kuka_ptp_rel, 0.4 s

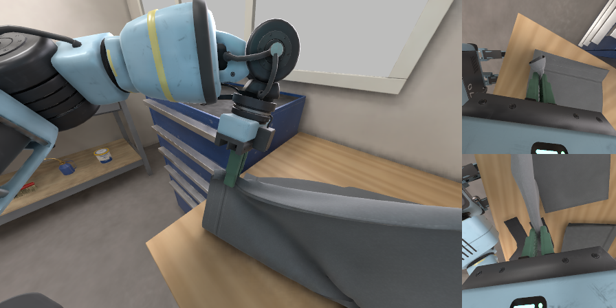R joints 6 124 76 108 136 -112 -18, 375 -287 1066, -5 2 -100, 97 -24 -5, 9. L joints 154 19 -96 90 -54 107 -31, 463 89 937, -26 17 -95, 93 -20 -29, 4. Torso joints 229. Base. Head 17 34. Camera 252 26 1145, 79 24 -56, 30 -96 0

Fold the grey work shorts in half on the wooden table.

R: PTP_REL {A1 0.49, A2 0.51, A3 -3.22, A4 -1.16, A5 -1.43, A6 1.48, A7 -2.68}
R: GRIP(5.5)
L: PTP_REL {A1 -0.27, A2 -1.09, A3 -0.47, A4 -1.48, A5 -1.05, A6 0.16, A7 -0.71}
L: GRIP(1.3)
